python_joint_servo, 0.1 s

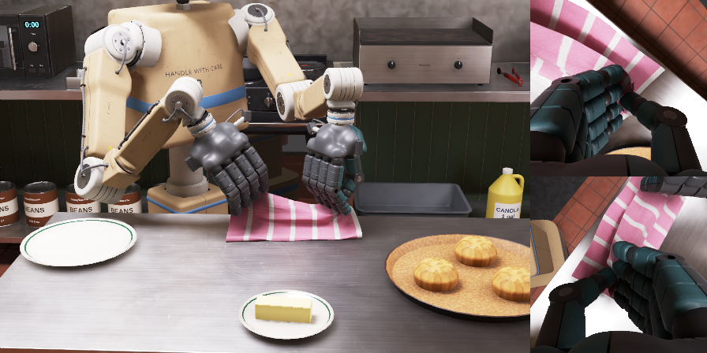R joints 25 28 120 55 -110 45, 511 -189 989, 27 41 -87, 96 -19 21, 0, tips 0 -17 180, 43 3 183, 14 3 183, -14 3 183, -43 3 183. L joints 66 -9 56 8 -113 -71, 643 -33 974, 1 -6 -100, 14 99 -6, 0, tips 0 16 180, 43 -4 184, 14 -4 184, -14 -4 184, -43 -4 184. Torso joints 528. Camera 1706 -1188 1592, -70 62 -34, 67 75 -1
right.servo_j([0.438, 0.481, 2.103, 0.965, -1.925, 0.785])
right.gripper.move(0.000)
right.move_thumb(0.000, -0.017, 0.180)
right.move_index(0.043, 0.003, 0.183)
right.move_middle(0.014, 0.003, 0.183)
right.move_ring(-0.014, 0.003, 0.183)
right.move_little(-0.043, 0.003, 0.183)
left.servo_j([1.148, -0.157, 0.973, 0.145, -1.971, -1.234])
left.gripper.move(0.000)
left.move_thumb(0.000, 0.016, 0.180)
left.move_index(0.043, -0.004, 0.184)
left.move_middle(0.014, -0.004, 0.184)
left.move_ring(-0.014, -0.004, 0.184)
left.move_little(-0.043, -0.004, 0.184)
torso.move(0.528)

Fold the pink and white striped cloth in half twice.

right.servo_j([0.406, 0.449, 2.117, 0.959, -1.931, 0.780])
right.move_thumb(0.000, 0.005, 0.170)
right.move_index(0.043, -0.007, 0.179)
right.move_middle(0.014, -0.007, 0.179)
right.move_ring(-0.014, -0.007, 0.179)
right.move_little(-0.043, -0.007, 0.179)
left.servo_j([1.116, -0.166, 0.995, 0.113, -2.001, -1.242])
left.move_thumb(0.000, -0.007, 0.169)
left.move_index(0.043, 0.006, 0.179)
left.move_middle(0.014, 0.006, 0.179)
left.move_ring(-0.014, 0.006, 0.179)
left.move_little(-0.043, 0.006, 0.179)
